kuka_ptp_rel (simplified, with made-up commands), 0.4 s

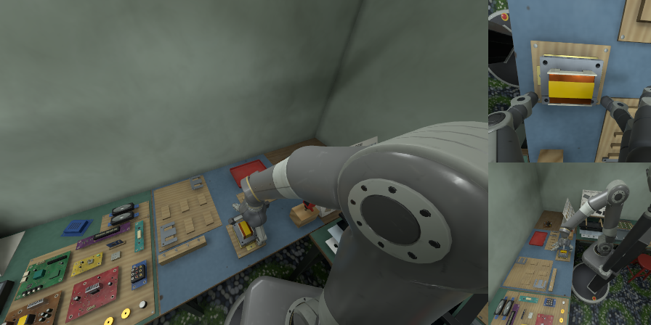R joints -31 6 5 138 -11 40 -11, 348 203 56, 3 2 -100, 80 60 3, 112, tips 0 -68 176, 30 122 159, 0 67 178, -30 122 159. Torso joints 666. Base. Camera 21 173 735, 72 14 -68, 20 -98 0

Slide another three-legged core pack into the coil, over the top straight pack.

PTP_REL {A1 -2.03, A2 -4.63, A3 2.10, A4 -4.53, A5 -2.57, A6 10.83, A7 0.66}
GRIP(102.0)
SET_thumb({thumb_x 0.0, thumb_y 0.1, thumb_z -0.1})
SET_index({index_x 0.0, index_y 1.0, index_z -1.2})
SET_middle({middle_x 0.0, middle_y -1.3, middle_z -0.1})
SET_ring({ring_x 0.0, ring_y -1.1, ring_z 0.3})
